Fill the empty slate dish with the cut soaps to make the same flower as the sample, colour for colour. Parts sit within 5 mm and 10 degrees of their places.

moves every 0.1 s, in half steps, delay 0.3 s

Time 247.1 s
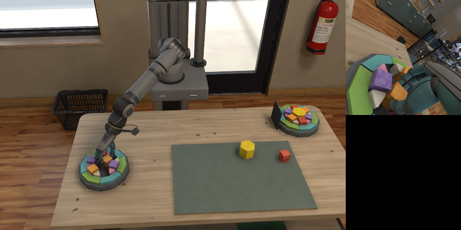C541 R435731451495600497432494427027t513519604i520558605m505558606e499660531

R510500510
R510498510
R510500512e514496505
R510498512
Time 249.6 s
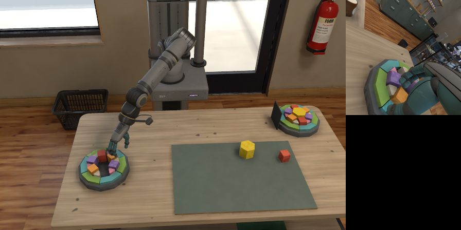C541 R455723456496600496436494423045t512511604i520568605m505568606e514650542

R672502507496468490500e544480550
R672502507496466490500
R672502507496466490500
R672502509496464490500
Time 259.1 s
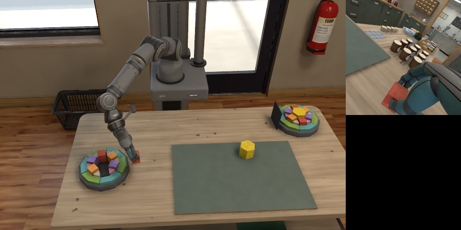C541 R463718445528596502527494404027t513519604i520558606m506558606e478658535

B500484500
B500468499
B500454499
B500447499
B500447499
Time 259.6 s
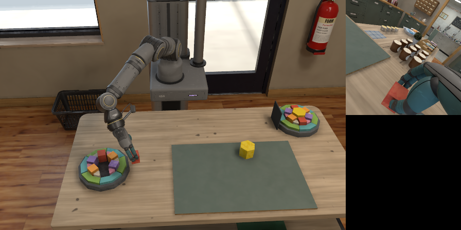C541 R461718444528596501527494404027t513519604i520558606m506558606e471658535

B500454499
B500468499
B500485500
hold
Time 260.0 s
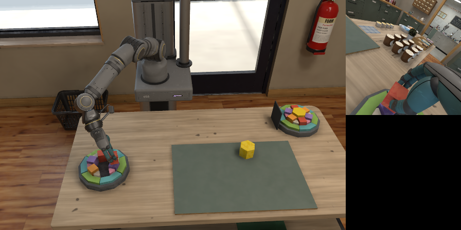C541 R440718444528596501526494404027t513519604i520558606m506558606e455658534

hold
hold
hold
hold
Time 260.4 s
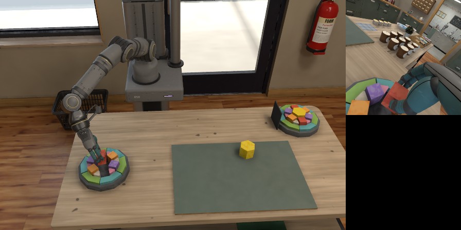C541 R432718444528596501526494404027t513519604i520558606m506558606e447658534

hold
R498506502
R496512506
R494514506
hold
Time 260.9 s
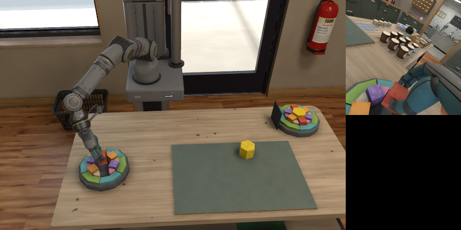C541 R432718444528596501526494404027t513519604i520558606m506558606e447658534

hold
R500500500
hold
hold
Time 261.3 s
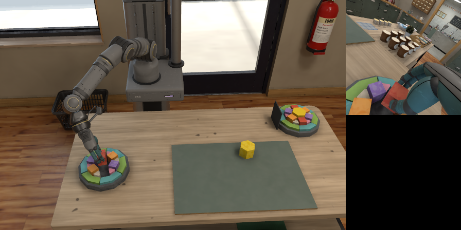C541 R432720444528596501526494404027t513519604i520558606m506558606e446659534

R500500502
R500504502498500498500
R500514502
R500524500
R500532500
R500534500
R500534500
